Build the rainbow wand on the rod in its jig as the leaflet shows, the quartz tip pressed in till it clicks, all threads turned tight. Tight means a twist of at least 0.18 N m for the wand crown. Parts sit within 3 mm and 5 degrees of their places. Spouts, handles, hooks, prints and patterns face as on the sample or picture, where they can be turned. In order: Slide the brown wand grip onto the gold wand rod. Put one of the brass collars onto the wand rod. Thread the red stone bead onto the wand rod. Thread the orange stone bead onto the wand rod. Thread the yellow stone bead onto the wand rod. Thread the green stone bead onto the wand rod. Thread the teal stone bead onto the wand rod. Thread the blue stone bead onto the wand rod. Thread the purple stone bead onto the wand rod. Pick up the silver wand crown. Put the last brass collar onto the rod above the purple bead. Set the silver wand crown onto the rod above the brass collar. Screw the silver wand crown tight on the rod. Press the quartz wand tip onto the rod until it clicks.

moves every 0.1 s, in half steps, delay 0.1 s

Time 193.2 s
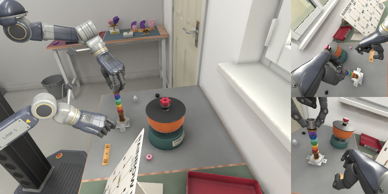C535 R450621377506593537599499486029t516517607i516578608m506544574r490540566l478539560e358602321 L462592406500600501435499576018t517469624i524436624m506435625r490460562l479460556e418562495

L498498501497590499500t498482494i499507498r500500497l500499498
L498498501500592500500
L500496500500592500500t498484495i499505499m499510496r500499497l500500498
L499496498500592500500t498485495e529478444
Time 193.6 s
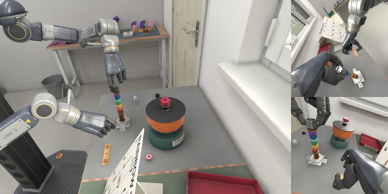C535 R450621377506593537599499486029t516517607i516578608m506544574r490540566l478539560e358602321 L463592406500600500498500600018t516469624i524436624m507435626r491460559l479459554e420562490

L497498499499592498500l500499498
L497496499499590498500t498486496i499504499r499499499
L497496499500576500500t498487496m500509497r499499499
L497496499500556500500t498489497i499503499m500508497l500500499
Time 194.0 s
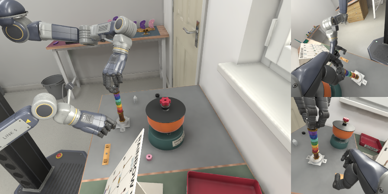C535 R450621377506593537599499486029t516517607i516578608m506544574r490540566l478539560e358602321 L463592405499600500559501581019t516469624i523436625m506435625r490459557l478458552e426556475

L498496501500530500500t497492498i500502500m500506498r500499499
hold
Lr500498499
Li500501499
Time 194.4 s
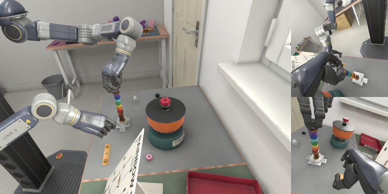C535 R450621377506593537599499486029t516517607i516578608m506544574r490540566l478539560e358602321 L463592405499600500569501572020t515470624i524436625m506435626r490458556l478458551e427554470

Lt498492498
Lt498493498
L498498501499494498500t499496499m500503499e500494509
L496498502499484498500t501500500i500500501m500501500
L496498502500466500500t500501500i500499501m500498500
